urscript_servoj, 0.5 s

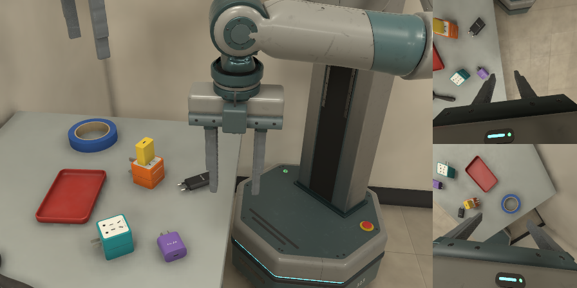R joints 95 16 -81 71 -90 102 -125, 711 -77 252, 0 0 -100, 0 -100 0, 128. L joints 80 46 -73 83 -98 99 -98, 682 359 145, -1 0 -100, -72 69 1, 54. Torso joints 692. Camera 1036 767 588, -51 -65 -56, -79 61 0
servoj([1.6512, 0.2827, -1.4055, 1.2328, -1.5631, 1.7729, -2.1836]) # right
rq_move(0) # right
servoj([1.3942, 0.8000, -1.2707, 1.4491, -1.7153, 1.7296, -1.7140]) # left
rq_move(148) # left
set_torso([0.692])

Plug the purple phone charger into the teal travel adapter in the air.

servoj([1.6514, 0.2826, -1.4052, 1.2337, -1.5625, 1.7730, -2.1826]) # right
servoj([1.3547, 0.5911, -1.2906, 1.1712, -1.8032, 1.6437, -1.3957]) # left
